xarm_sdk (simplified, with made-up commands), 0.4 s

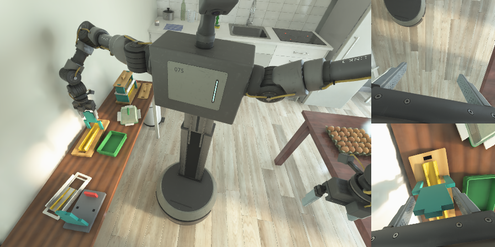R 88 -669 139, 2 0 -100, -24 97 0, 80. L 377 480 432, 0 0 -100, 0 100 0, 110. Base. Camera 668 116 936, -67 -18 -72, -31 95 5
right.set_servo_cartesian([88.2, -668.9, 139.3, -180.0, 1.3, -166.2])
right.set_gripper_position(615)
left.set_servo_cartesian([377.0, 479.9, 432.4, -180.0, 0.0, 180.0])
left.set_gripper_position(850)
base.move(0.0, 0.0, 0.0)

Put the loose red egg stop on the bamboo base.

right.set_servo_cartesian([96.0, -663.4, 197.1, -180.0, -0.1, -166.2])
left.set_servo_cartesian([377.2, 479.9, 432.4, -180.0, 0.0, 180.0])
